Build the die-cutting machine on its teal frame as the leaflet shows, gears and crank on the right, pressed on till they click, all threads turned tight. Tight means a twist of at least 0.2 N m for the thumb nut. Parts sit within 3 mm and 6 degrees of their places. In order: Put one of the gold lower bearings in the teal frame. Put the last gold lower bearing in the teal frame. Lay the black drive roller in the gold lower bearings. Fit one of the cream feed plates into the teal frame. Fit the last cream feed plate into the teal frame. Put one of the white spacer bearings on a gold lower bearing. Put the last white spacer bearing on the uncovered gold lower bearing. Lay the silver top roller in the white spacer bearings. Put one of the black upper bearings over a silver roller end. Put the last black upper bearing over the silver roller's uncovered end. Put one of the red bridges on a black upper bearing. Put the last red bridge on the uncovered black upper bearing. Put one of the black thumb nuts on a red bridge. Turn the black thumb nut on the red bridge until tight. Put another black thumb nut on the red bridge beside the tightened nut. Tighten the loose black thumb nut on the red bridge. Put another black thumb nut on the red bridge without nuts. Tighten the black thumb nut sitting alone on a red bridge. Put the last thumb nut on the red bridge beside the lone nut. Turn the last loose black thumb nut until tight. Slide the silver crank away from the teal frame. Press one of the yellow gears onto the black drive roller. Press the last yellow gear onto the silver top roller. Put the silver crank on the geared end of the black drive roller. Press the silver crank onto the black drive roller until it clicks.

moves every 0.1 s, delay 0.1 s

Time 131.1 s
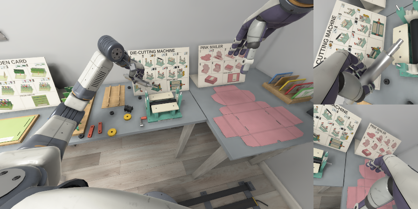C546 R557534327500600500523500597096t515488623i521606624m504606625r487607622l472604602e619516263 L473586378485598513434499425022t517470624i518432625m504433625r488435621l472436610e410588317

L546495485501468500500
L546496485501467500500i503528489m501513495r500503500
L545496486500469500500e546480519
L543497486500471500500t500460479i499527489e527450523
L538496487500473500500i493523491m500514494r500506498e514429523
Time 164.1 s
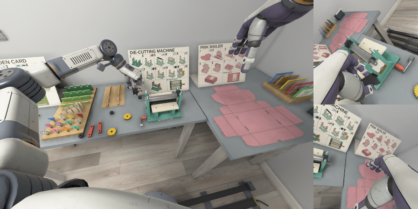C546 R557533327500600500523500597096t515488623i521606624m504606625r487607622l472604602e618515264 L472592369506600500402505519008t515471624i517440625m507456564r491459558l479459552e393551316

L526482484499477491500m500499499r499499499l500499499e484492486
L524496485499479492500e484496486
L518502488500484493500
L512505492500489495500
L508506495499493497500
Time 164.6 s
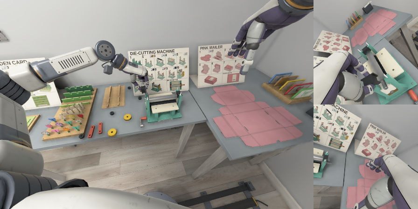C546 R557535327500600500523500597096t515488623i521606624m504606625r487607622l472604602e619516264 L483586362517598503403518486008t515471624i517440625m507455563r490458556l478458551e387549311

L504503498
L501501499500499499500
hold
hold
hold
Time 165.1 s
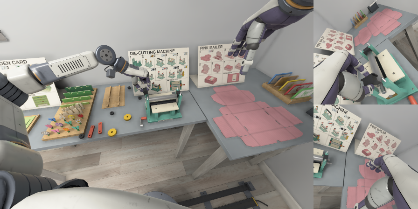C546 R557535327500600500523500597096t515488623i521606624m504606625r487607622l472604602e619516264 L484587361519598504404520482008t515471624i517440625m507455563r490458556l478458551e385550310

L500508501500497501500
L501515502500495501500
L500517501t503483495r500499499
L500513501501498500500
L500509500
L501506500500500501500
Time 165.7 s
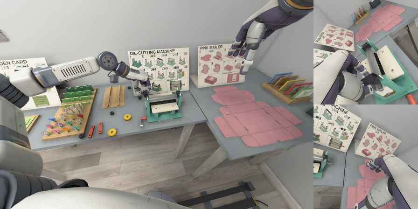C546 R557535327500600500523500597096t515488623i521606624m504606625r487607622l472604602e619516264 L484593362518598505405519477008t516471624i517440625m507455563r490457556l478458551e385551309

L503504501499500504500
L506502501498500508500
L508503501498500512500
L507504502497500515500e520484516
L504505501498500513500
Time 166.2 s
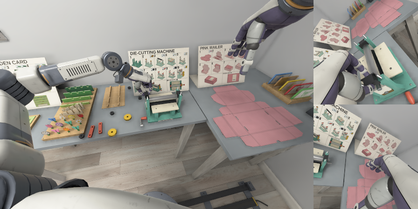C546 R557535327500600500523500597096t515488623i521606624m504606625r487607622l472604602e619516264 L486595362509600503403509477008t516471624i517440625m507455563r490457556l478458551e389550313

L501505500499500509500
L499506500
L499507500
L499508500500500498500
L499507500500500497500
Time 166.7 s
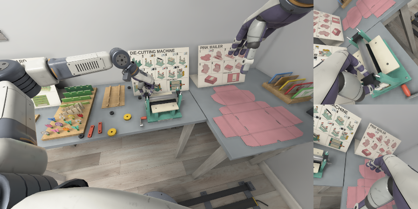C546 R557534327500600500523500597096t515488623i521606624m504606625r487607622l472604602e619516264 L486597362495600501403496477008t516471624i517440625m507455563r490457556l478458551e394546317

L499505500500500497500
L500502500
hold
hold
Lt502491498i501508498
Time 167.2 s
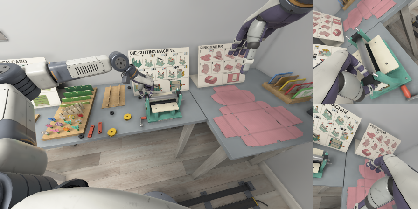C546 R557534327500600500523500597096t515488623i521606624m504606625r487607622l472604602e619516264 L486599362499600501403499477008t516471624i517440625m507455563r490457556l478458551e393547316

L500500500t499500500i500500501
Lt500502500i500498500
L500501500t500504500i500497499
L500501500t500510500i499488499m500500502r500501502l500501501
Lt500510500i499487500m500501506r500503503l501503503
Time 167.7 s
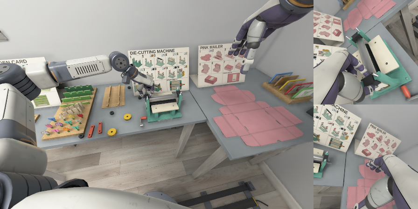C546 R557534327500600500523500597096t515488623i521606624m504606625r487607622l472604602e619516264 L486599362499600501403499477012t516473624i517438626m507455563r490457556l478458551e393547316

Lt500505500i499489500m500502508r500502506l500501504
Li499493500m500501507r500501504l500501503
Lt499499500m500500505l500501506
Li499501500r500500502
Lr500500502
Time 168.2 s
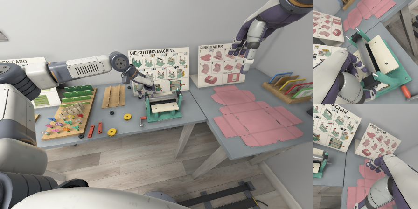C546 R557534327500600500523500597096t515488623i521606624m504606625r487607622l472604602e619516264 L486599362499600501403499477026t516481624i515423625m507456573r490460562l478461556e393547316

L500499500i500503500r500500502l501500501
L500492500r500500502
L500480500r500500502
L489479496r500500502
L469490488500499500500
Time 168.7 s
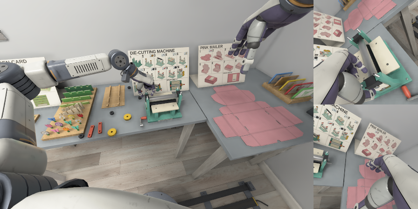C546 R557534327500600500523500597096t515488623i521606624m504606625r487607622l472604602e619516264 L486596362499600501403499477025t515481624i515426625m507456574r490460565l479461559e393546316

L451507481500498499500
L442519477500498499500e457510455
L439527476500498499500e459511450
L440529477500498499500
L441530477499498499500
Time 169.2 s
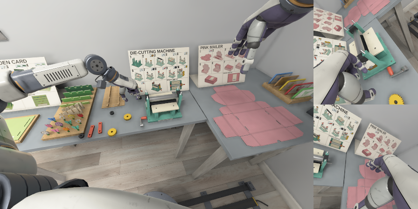C546 R557534327500600500523500597096t515488623i521606624m504606625r487607622l472604602e619516264 L463599353500600502403500474025t515481624i515426625m507456574r490460566l479461559e376549298

L440530476499498499500
L441529476499498499500
L440529477
L448526480500498500500
L458521484500498500500
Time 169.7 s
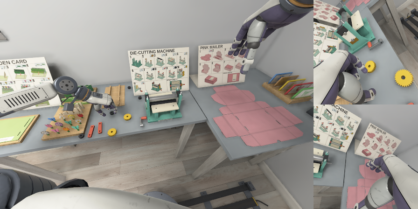C546 R557534327500600500523500597096t515488623i521606624m504606625r487607622l472604602e619516264 L433614342502600501404502471025t515481624i515426625m507456574r490460566l479461559e363554271

L470515488
L480510493
L489506496
hold
hold
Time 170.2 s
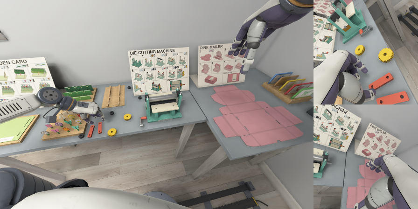C546 R557534327500600500523500597096t515488623i521606624m504606625r487607622l472604602e619516264 L419622336502600501405502469025t515481624i515426625m507456574r490460566l479461559e360553260

L500500500
hold
L500501500t500495500i500505500
L501508497500499499500
L502515494t500495500i500505500
L502519493t500496500i500505500e501502499
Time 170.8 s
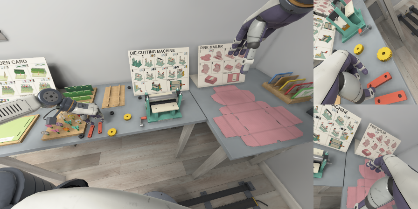C546 R557534327500600500523500597096t515488623i521606624m504606625r487607622l472604602e619516264 L419624335503600501405503468019t515477624i515430625m507456574r490460566l479461559e360553260

L502519496t500496500i500505500e501503502
L501516498t500496500i500505500e501502503
L500511499t500495500i500505500e501500503
L500506499t500495500i501505500e501500501
Lt500496500i501505500
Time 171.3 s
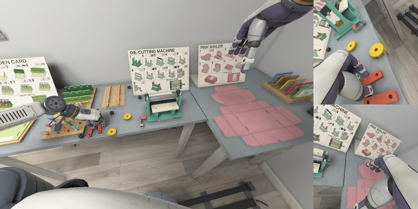C546 R557534327500600500523500597096t515488623i521606624m504606625r487607622l472604602e618515264 L419631333503600501405503468009t515471624i515437626m507456574r490460566l479461559e361553260

Lt500495500i501505500
Lt500496499i500504499
Lt501489497i501509497m500500498r500500498l500499498
Lt502483494i503515494m500500497r500500497l501500497
Lt502482494i503516494m500500497r500500497l501500497
Lt502481494i503517494m500500497r500500497l501500497
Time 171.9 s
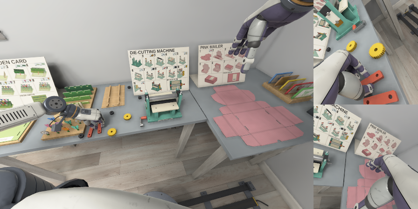C546 R557534327500600500523500597096t515488623i521606624m504606625r487607622l472604602e618516264 L419631333503600501405503468005t515469625i516441625m507456572r490460564l479461558e360553261

Lm500500497r500500497
L500499500m500500497r500500497l500500498
L500488500m500500497r500500497l500500498
L503475501
L513459505i501518493m500500497r500499498l500499498
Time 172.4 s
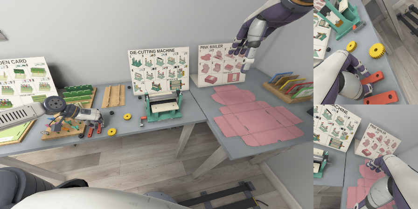C546 R557534327500600500523500597096t515488623i521606624m504606625r487607622l472604602e619515264 L419630333503600501405503468005t515468624i518441626m507456567r490460560l479461554e360553260

L525449508
L535445512500501500500t503482494m500500497r500499498
L541447514499502500500
L544449515499502500500i503517493m500499499r499499499l500499499
L546451516500502500500
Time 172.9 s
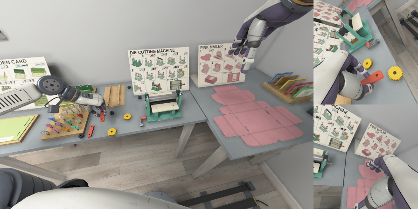C546 R557534327500600500523500597096t515488623i521606624m504606625r487607622l472604602e618515264 L432606338503600501405503469005t515468624i516441626m507456563r490459557l479460552e361553266

L551460517e517491550
Re501497500 L557471519500502500500r500498499l500499500e523487555
L563483522500502500500e529486558
L565494522500502500500
L566499523500502500500
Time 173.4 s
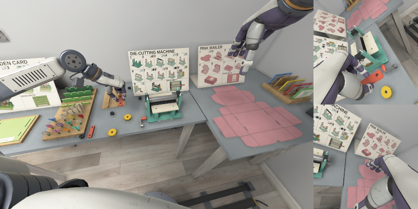C546 R557535327500600500523500597096t515488623i521606624m504606625r487607622l472604602e619516264 L459589347502600500404502473005t515468624i516441625m507455563r490457556l478458551e371550291

L567500522501502499500
L567500522501502499500e549491548
L567500522501502499500
L565500523501502500500
L566501522500503500500
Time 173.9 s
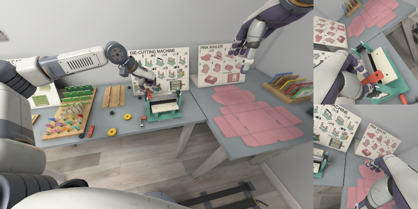C546 R557534327500600500523500597096t515488623i521606624m504606625r487607622l472604602e619516264 L492588358502600500403502476005t515468624i516441625m507455563r490457556l478458551e395545317

L564500522e560497529
L562501521501502499500e559497523
L551501518
L539503513501502499500
L524505509
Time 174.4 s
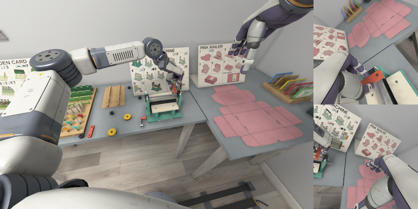C546 R557534327500600500523500597096t515488623i521606624m504606625r487607622l472604602e618516264 L524588368502600500402502480005t515468624i516441625m507455563r490457556l478458551e424544331

L513506506
L506504503
hold
L500500500
hold
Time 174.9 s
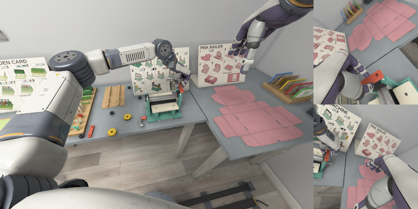C546 R557534327500600500523500597096t515488623i521606624m504606625r487607622l472604602e619516264 L531590370503600500402503481005t515468624i516441625m507455563r490457556l478458551e432545332

hold
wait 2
L499501500500500499500
L499503501
L499505501
L500506501
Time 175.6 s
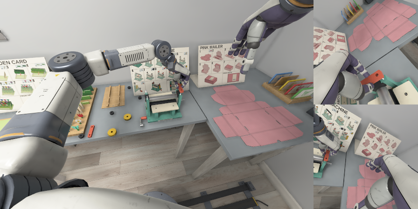C546 R557534327500600500523500597096t515488623i521606624m504606625r487607622l472604602e619516264 L531591371504600501402504481005t515468624i516441625m507455563r490457556l478458551e431546332

L500506500
L500506500
L500506500
L500506500
L500506500
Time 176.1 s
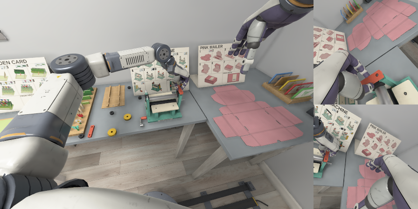C546 R557534327500600500523500597096t515488623i521606624m504606625r487607622l472604602e619516264 L531594371504600501402504481005t515468624i516441625m507455563r490457556l478458551e431548333

L500506499
L500505499
L500503500
hold
hold
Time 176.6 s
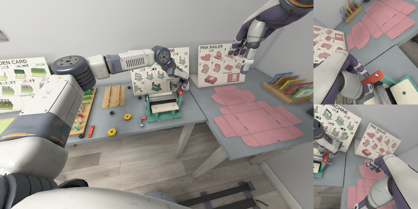C546 R557534327500600500523500597096t515488623i521606624m504606625r487607622l472604602e619516264 L531596371504600501402504481005t515468624i516441625m507455563r490457556l478458551e431549333

hold
Lt501489497i502511497
L500500500t500498500i500502500
Lt500502500i500498500
Lt500504500i499497500
Lt500506499i499494499m500500502r500501501l500501501
Li499494500m500499504r500501502l500500503
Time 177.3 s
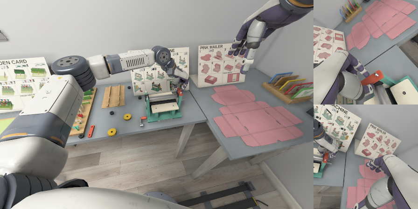C546 R557534327500600500523500597096t515488623i521606624m504606625r487607622l472604602e619516264 L531596371504600501402504481009t515471625i515438626m507455563r490457556l478458551e431549333

Lt500502500i500496500m499501506r500502506l500501504
Lm499501503r500501504l501502506
Lt500499500m500502505r500501507
Lt500499500m500501505r500501505l500500502
L499494500m500500505r500501503l500500502
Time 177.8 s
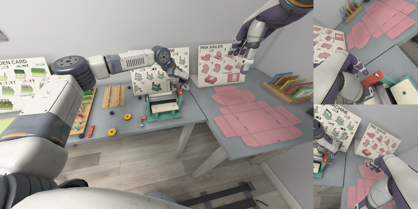C546 R557534327500600500523500597096t515488623i521606624m504606625r487607622l472604602e619516264 L531596371504600501402504481015t515474624i515432626m506456569r490459562l478460557e431549333

L496483499r500500501e495488498
L486477495
L465481488501500500500
L445490481502501501500
L434495479502501501500e437497477
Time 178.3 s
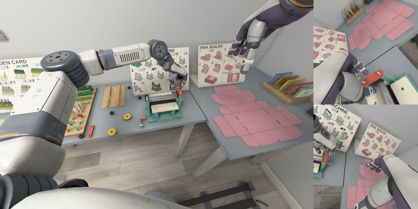C546 R557534327500600500523500597096t515488623i521606624m504606625r487607622l472604602e618516264 L524589368504600501402504481015t515474624i515432626m506456574r490460566l478460559e424545331

L432497478502501501500e436500471
L432498477502501501500e438504466
L432499476e441506461
L432500476501501501500e445505456
L432500477501501501500
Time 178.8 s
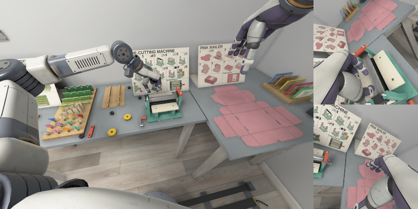C546 R557534327500600500523500597096t515488623i521606624m504606625r487607622l472604602e619516264 L491587358503600506402504483015t515474624i515432626m506456574r490460566l478460559e393546316

L432500477502501501500
L431501477502501501500
L433504477501502501500
L434510478501502501500
L437522479501501501500
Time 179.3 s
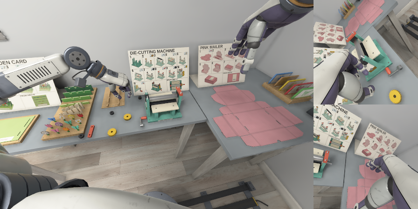C546 R557534327500600500523500597096t515488623i521606624m504606625r487607622l472604602e619516264 L457587346502600510401504484015t515474624i515432626m506456574r490460566l478460559e370550289

L441533480501501501500
L445541482501501501500
L449545483e491503455
Re500501500 L450547484501500501500e494504459
L454543485502500501500
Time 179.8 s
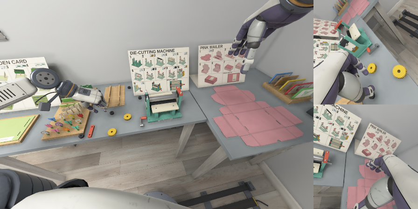C546 R557534327500600500523500597096t515488623i521606624m504606625r487607622l472604602e619516264 L428604337501599512401503486015t515474624i515432626m506456574r490460566l478460559e361553261

L462534487
L471526490501501501500
L482517494
L489511497
hold
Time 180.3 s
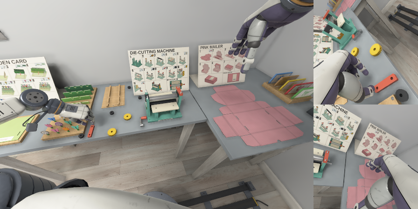C546 R557534327500600500523500597096t515488623i521606624m504606625r487607622l472604602e619516264 L410620331501599514401503487015t515474624i515432626m506456574r490460566l478460559e360553250

hold
L500500500
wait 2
L501506497
L501514494
L501520493
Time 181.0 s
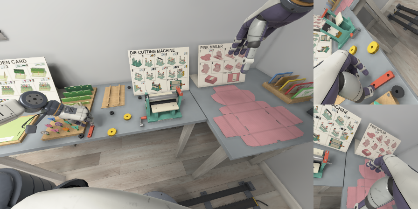C546 R557534327500600500523500597096t515488623i521606624m504606625r487607622l472604602e618516264 L409622330500599514401502487015t515474624i515432626m506456574r490460566l478460559e360553249

L501521495500499499500
L501518497
L500513498
L500507500
hold
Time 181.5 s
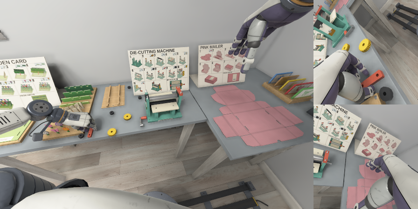C546 R557534327500600500523500597096t515488623i521606624m504606625r487607622l472604602e619516264 L409631328501599514401503486015t515474624i515432626m506456574r490460566l478460559e360553250

hold
hold
Lt500497500i500504500
Lt500495500i500506500
Li500506500
Lt500495500i501506500
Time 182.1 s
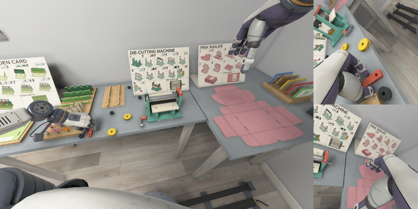C546 R557534327500600500523500597096t515488623i521606624m504606625r487607622l472604602e618516264 L409631328501599514401503486012t515473625i515436626m506456574r490460566l478460559e360553250

Lt500495500i501506500
Lt500494500i501506500
Lt500496499i500504499
Lt501489497i501509497m500500499r500500499l501500499
Lt502483495i503515494m500500497r500500497l501500497
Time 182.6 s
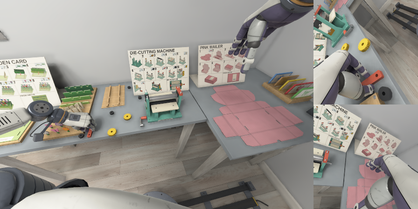C546 R557534327500600500523500597096t515488623i521606624m504606625r487607622l472604602e618516264 L409631328501599514401503486007t515471625i516441626m506456574r490460566l478460559e360553250

Lt502480493i503517493
L501501500t502480493i503517493m500500497r500500497l501500497
L501491500t502480494m500500497r500500497
L502478500m500500497l500500498
L507460503t503485496i501514495m500500497r500500497l500500498e501501491
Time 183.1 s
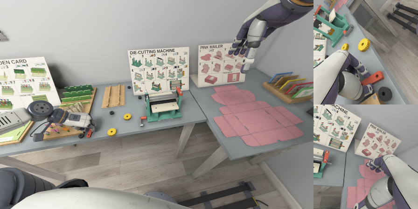C546 R557534327500600500523500597096t515488623i521606624m504606625r487607622l472604602e619516264 L409630328501599514401503486005t514469624i518442626m506456570r490460562l479460556e360553250

L516448507t503491498i499509497m500500497l500500498e500504498
L525442511t503490498m500500497r500499497l500499498
L530443513500499500500t503488497i501511496m500500497l500499498
L535445516t502488497i501510497m500500497
L539447518500499500500t501489497i501509497m500499498r499499499l500499499
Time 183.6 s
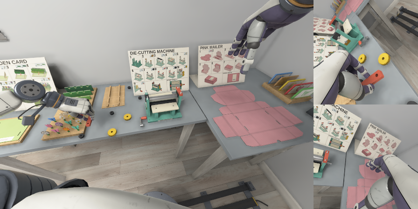C546 R557534327500600500523500597096t515488623i521606624m504606625r487607622l472604602e619516264 L418606332501599515401503486006t515470625i516442626m506456565r490459558l479459552e360554251

L546459520
L554473524500499500500r500498499
L560487527
L562495528500499500500i502510497r500499500
L562500527500499500500t501487497i502512496
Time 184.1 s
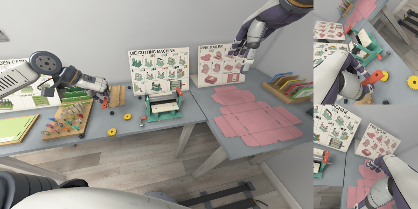C546 R557534327500600500523500597096t515488623i521606624m504606625r487607622l472604602e619516264 L443588342500599514401503484007t515470625i516442626m506455563r490457556l478458551e364552275

L563500528500498499500t501486496i502514495e532494559
L561500527t501484495i502516494r500500499e536493555
L560500527501499500500t502482495i503517494e539491551
L551502522501499500500t502481494i503519493
L539503517
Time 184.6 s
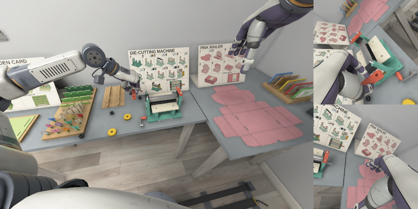C546 R557534327500600500523500597096t515488623i521606624m504606625r487607622l472604602e619516264 L474587356500599514402503482006t515469625i516442626m506455563r490457556l478458551e381549305

L525504511
L514505507t502483495i503517494
L506504504t502485495i503515494m500500499
Lt501490497i502511496l500500499
Lt501491498i501510497
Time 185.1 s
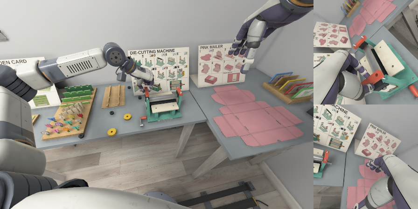C546 R557534327500600500523500597096t515488623i521606624m504606625r487607622l472604602e619516264 L486589361500599514402503482006t515469625i516442626m506455563r490457556l478458551e391548314

Li501509497m500500501l501500500
Lr500500501
hold
hold
L500501500
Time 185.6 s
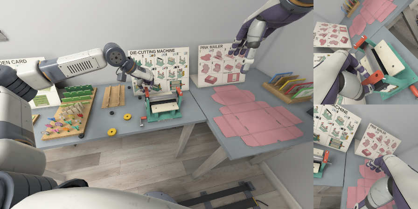C546 R557534327500600500523500597096t515488623i521606624m504606625r487607622l472604602e619516264 L486589362500599514402503482007t515470625i516442626m507455563r490458556l479458551e391548314

L499502500
L499503501500499499500
L499504501
L500505500
L500506500
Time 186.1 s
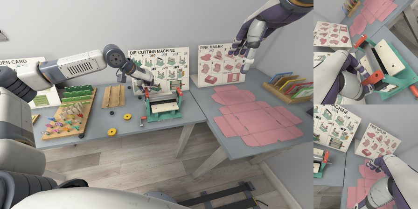C546 R557534327500600500523500597096t515488623i521606624m504606625r487607622l472604602e619516264 L486591362501599514402504481007t515470625i516442626m507455563r490457557l479458551e390549314

L500506500
L500506500
L500506500
L500506500
L500506500
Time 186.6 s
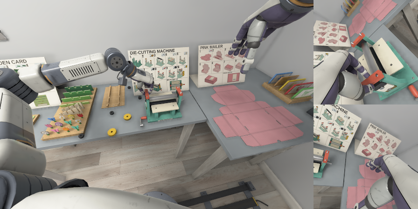C546 R557534327500600500523500597096t515488623i521606624m504606625r487607622l472604602e619516264 L486594362501599514402504481007t515470625i516442626m507455563r490457557l479458551e390550314

L500506500
hold
hold
hold
Lt500493498i501507498
L500500500t500498500i500502500
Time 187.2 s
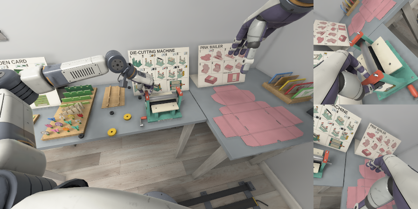C546 R557534327500600500523500597096t515488623i521606624m504606625r487607622l472604602e619516264 L486596362501599514402504481007t515470625i516442626m507455563r490457557l479458551e390551314

L500501500t500501500i500499500
Lt500503500i500497500
Lt500505499i499494499
Lt500506499i499492499m500500502r500501504l500502502
Lt500501500i499494500m500503505l500502505
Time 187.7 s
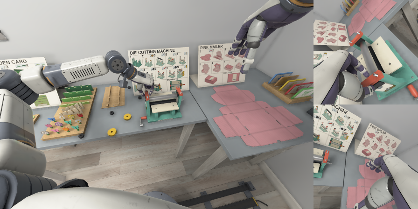C546 R557534327500600500523500597096t515488623i521606624m504606625r487607622l472604602e619516264 L486596362501599514402504481013t515474625i515437626m507455564r490458557l479459551e390551314

Li500498500m500501504
Lt500497500m500500507r500502504
L500499500m500500505r500502504l500500502
L500496500m500500505
L500490500r500500502l500500502
